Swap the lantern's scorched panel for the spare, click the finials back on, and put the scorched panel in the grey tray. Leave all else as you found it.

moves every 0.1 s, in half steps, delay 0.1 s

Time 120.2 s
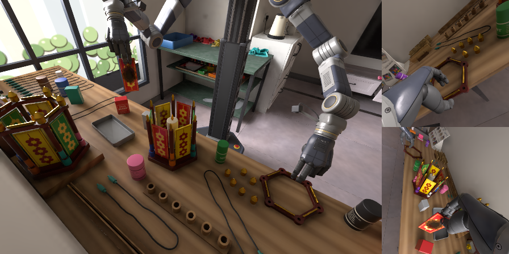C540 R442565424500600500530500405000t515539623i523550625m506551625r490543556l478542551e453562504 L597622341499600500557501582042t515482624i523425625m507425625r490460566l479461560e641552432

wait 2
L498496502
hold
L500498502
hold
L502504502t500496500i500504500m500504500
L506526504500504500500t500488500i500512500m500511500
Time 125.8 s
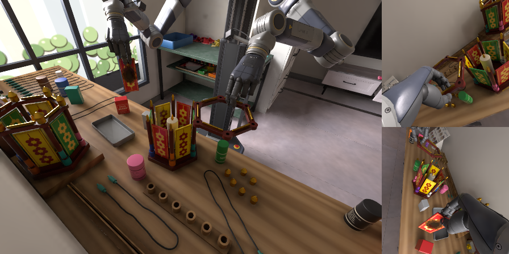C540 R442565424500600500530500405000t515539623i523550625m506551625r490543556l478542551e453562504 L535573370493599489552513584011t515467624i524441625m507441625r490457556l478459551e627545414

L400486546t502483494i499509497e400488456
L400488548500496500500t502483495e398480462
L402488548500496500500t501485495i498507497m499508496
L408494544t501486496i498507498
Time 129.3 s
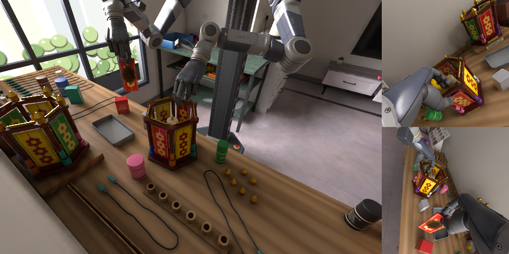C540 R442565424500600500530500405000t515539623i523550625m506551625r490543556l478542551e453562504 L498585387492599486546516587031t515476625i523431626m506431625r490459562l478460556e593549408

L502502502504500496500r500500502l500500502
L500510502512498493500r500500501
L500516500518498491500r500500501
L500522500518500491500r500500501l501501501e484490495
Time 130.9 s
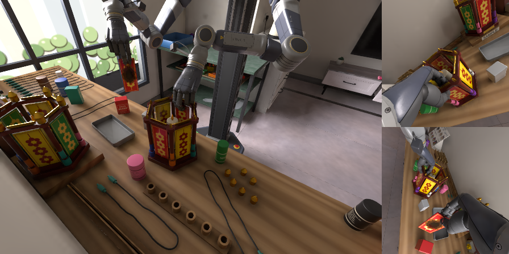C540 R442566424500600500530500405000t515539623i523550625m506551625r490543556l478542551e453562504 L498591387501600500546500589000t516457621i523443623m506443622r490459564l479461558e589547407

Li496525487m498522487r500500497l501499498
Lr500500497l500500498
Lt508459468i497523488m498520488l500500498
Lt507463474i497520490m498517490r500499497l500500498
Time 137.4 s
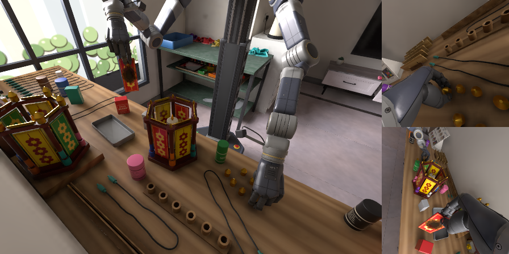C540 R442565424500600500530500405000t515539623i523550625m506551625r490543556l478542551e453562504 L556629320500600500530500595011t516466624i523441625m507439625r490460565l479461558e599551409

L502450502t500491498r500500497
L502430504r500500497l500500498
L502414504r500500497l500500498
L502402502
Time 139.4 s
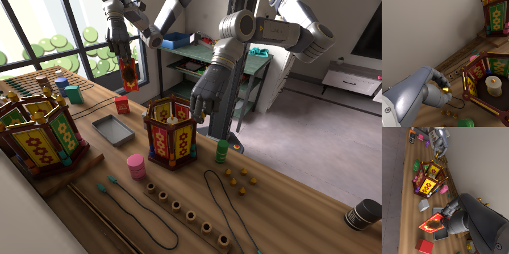C540 R442565424500600500530500405000t515539623i523550625m506551625r490543556l478542551e453562504 L510575352500600500555500583011t515466624i523441625m506440626r490457556l478458551e598536401

L413500562500514502500e438494499
L413498562500514500500e434492503
L415498562500516500500e432490505
L415496562500516502500
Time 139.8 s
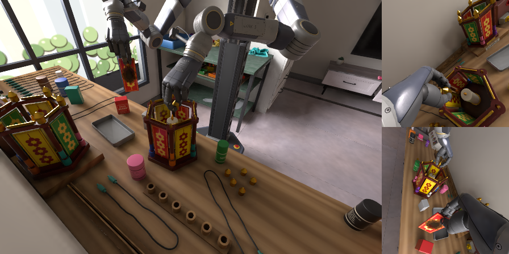C540 R442565424500600500530500405000t515539623i523550625m506551625r490543556l478542551e453562504 L491575366500600500564500576011t515466624i523441625m506440626r490457556l478458551e585534401

L419498561500514502500
L436498549500512500500
L457498534500508500500
L479498517500504502500
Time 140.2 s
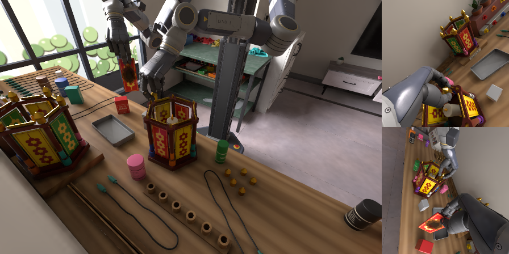C540 R441566424500600500530500405000t515539623i523550625m506551625r490543556l478542551e453562504 L474575378500600500572500569011t515466624i523441625m506440626r490457556l478458551e571533404

hold
hold
hold
hold
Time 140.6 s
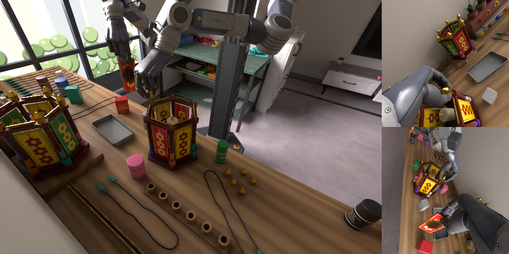C540 R442565424500600500530500405000t515539623i523550625m506551625r490543556l478542551e453562504 L471575380500600500574500568011t515466624i523441625m506440626r490457556l478458551e569533404

L504500502
L506500502
hold
hold
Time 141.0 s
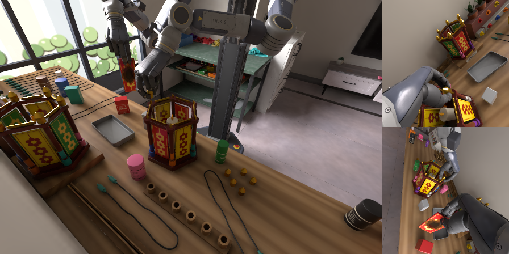C540 R441566424500600500530500405000t515539623i523550625m506551625r490543556l478542551e453562504 L471575381499600500574500568011t515466624i523441625m506440626r490457556l478458551e569533404

hold
hold
L502508500498500498500
L502516500
L502518502
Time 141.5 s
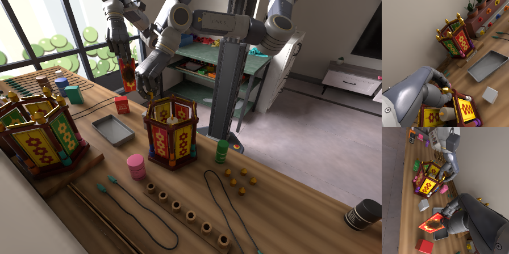C540 R442565424500600500530500405000t515539623i523550625m506551625r490543556l478542551e453562504 L471577380501600500574500568011t515466624i523441625m506440626r490457556l478458551e569533404

L502514502
L502512502e500500500
L502510502
L504506500
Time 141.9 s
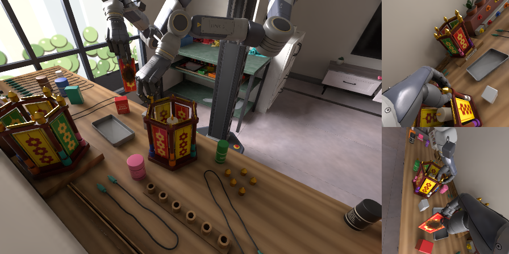C540 R442566424500600500530500405000t515539623i523550625m506551625r490543556l478542551e453562504 L471580380501600500574500568011t515466624i523441625m506440626r490457556l478458551e569534405

hold
L504504502t501489496m500506497
Lt501488496i499505498m500507497
Lt501486495
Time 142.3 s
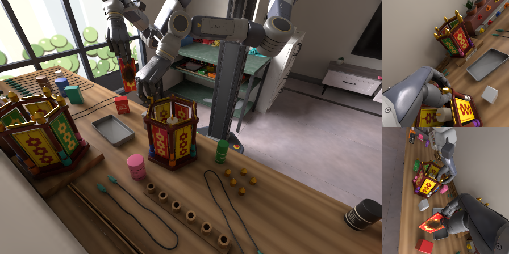C540 R442565424500600500530500405000t515539623i523550625m506551625r490543556l478542551e453562504 L471580380500600499574500568010t515466624i523441625m506440625r490457556l478458551e569534405

hold
Lt501490497i499504499m500506498
Lt500497499i500502499m500502499
Lt500501500i500499500m500499500
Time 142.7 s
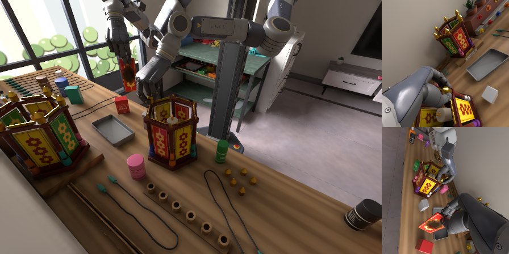C540 R442565424500600500530500405000t515539623i523550625m506551625r490543556l478542551e453562504 L471580380500600499574500568010t516466624i523441625m506440625r490457556l478458551e569534405

Lt500502500i500498500m500498500
Lt500504500i500497500m500496500
Lt500505500i500496500m500495500
Lt500514500i500488500m500487500r500502504l500501504
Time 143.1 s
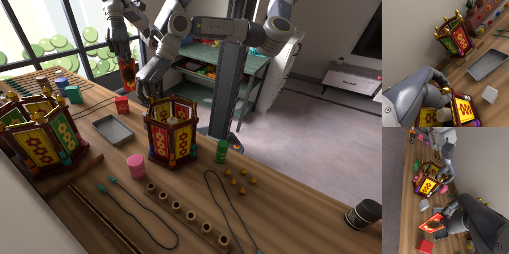C540 R442566424500600500530500405000t515539623i523550625m506551625r490543556l478542551e453562504 L471580380500600499574500568015t515468624i524438625m506438625r490457556l478458551e569534405

Lt500516500m500486500r500501503l500501503
Lt500515500m500493500r500502506l501502506
Lt500511500m500500501r500500504
L504498502t500507501r500500504l500500503
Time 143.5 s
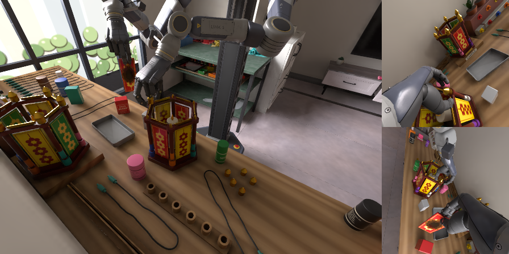C540 R442566424500600500530500405000t515539623i523550625m506551625r490543556l478542551e453562504 L471581380501600500574500568041t515482623i524427625m506425625r490459561l478461556e569534405

L504474502t500504501m500501500r500500502l500500502
L508450498t500501501r500500502
Rm497472478 L529444487500498502500t500495501
L557454474500496500500t500493500r500501501l501500501e545486482
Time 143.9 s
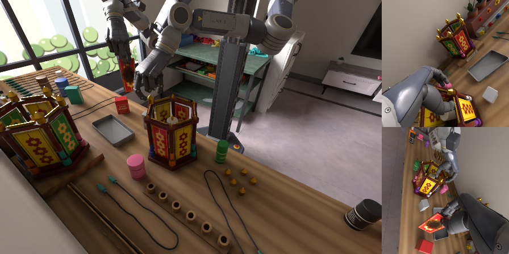C540 R441566424500600500530500405000t515539623i523550625m506551625r490543556l478542551e453562504 L472574380500600500574500568045t515486624i524427625m506426625r490459564l478461559e569533404

L582478461500494500500r500501501e565500483
L594502454500492500500e577514489
L598514452502492500500r500500501e580520495
L598512452500492500500e578518499
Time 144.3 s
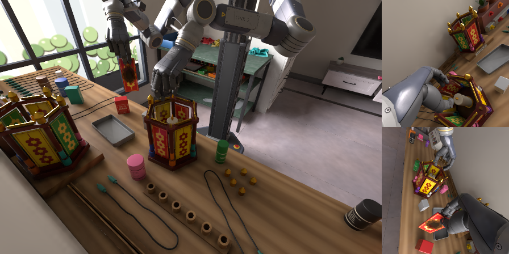C540 R442565424500600500530500405000t515539623i523550625m506551625r490543556l478542551e453562504 L489571371500600499570500572039t515480624i524427625m506426625r490460566l479461560e583533401

L598512454500492500500e576518505
L598512454500492500500e574516509
L598512454500492500500e570514513
L598512454500492500500e563516517
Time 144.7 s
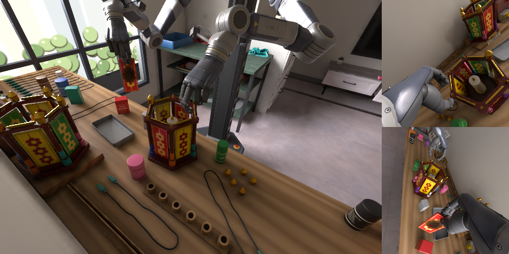C540 R442566424500600500530500405000t515539623i523550625m506551625r490543556l478542551e453562504 L510574360500600500565500576038t515480624i524427625m506426625r490460566l479461560e600537402

L598512454500492500500e559512519
L598512452500492498500e555508518
L598512452500492498500e551506520
L596514454500492500500e547508522
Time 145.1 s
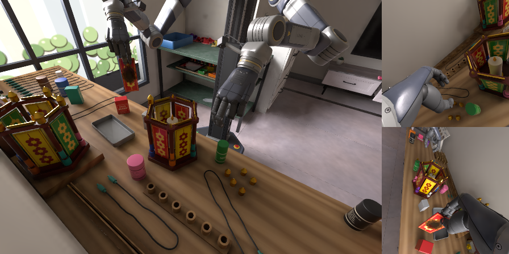C540 R442565424500600500530500405000t515539623i523550625m506551625r490543556l478542551e453562504 L531577350500600500561500579038t515480624i524427625m506426625r490460566l479461560e615540406

L594524456500492500500e541510524
L590536458500492500500e533514523
L578556463500492500500e523520523
L563576471500494500500
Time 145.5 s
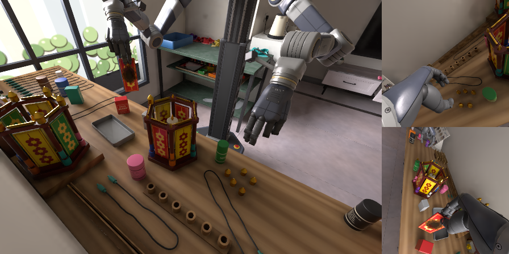C540 R442565424500600500530500405000t515539623i523550625m506551625r490543556l478542551e453561504 L551583339500600500556500583038t515480624i524427625m506426625r490460566l479461560e624542411

L541590480
L522600491
L508606498e479532515
L502602502498498500500e476528511
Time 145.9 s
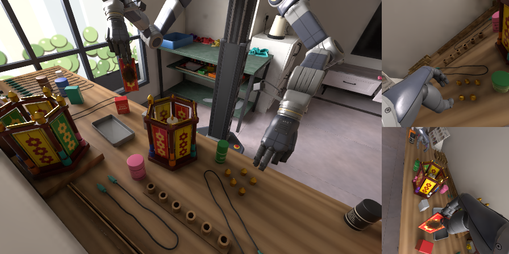C540 R442565424500600500530500405000t515539623i523550625m506551625r490543556l478542551e453562504 L559604335500600501555500584038t515480624i524427625m506426625r490460566l479461560e625549416

L502580502e478522507
L502556502
L500528502
L500508502
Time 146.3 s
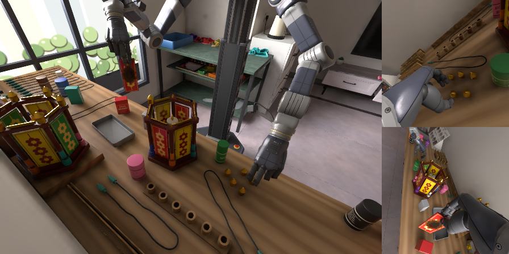C540 R442565424500600500530500405000t515539623i523550625m506551625r490543556l478542551e453562504 L559620335500600500554500584038t515480624i524427625m506426625r490460566l479461560e621554418

hold
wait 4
L498496504
hold
hold
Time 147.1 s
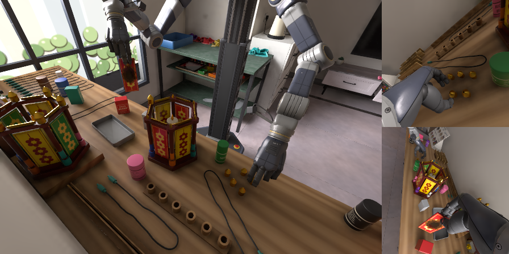C540 R442565424500600500530500405000t515539623i523550625m506551625r490543556l478542551e453562504 L559620335500600500554500584038t515480624i524427625m506426625r490460566l479461560e620555418

hold
L504526504t500495500i500504500m500505500
L506550506
L504542506i500504500m500505500
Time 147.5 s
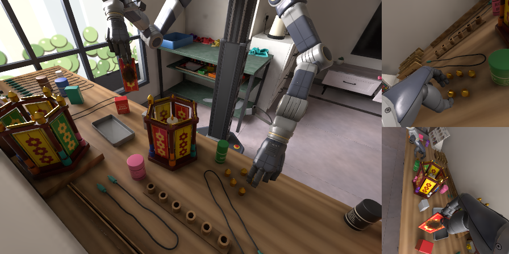C540 R442565424500600500530500405000t515539623i523550625m506551625r490543556l478542551e453562504 L559624336500600500554500584034t515477624i524429625m506429625r490460566l479461560e620555419

L502520502t500496500i500504500m500505500
Lt500496500i500504500m500505500
Lt500496500i500504500m500505500
Lt500496500i500504500m500505500
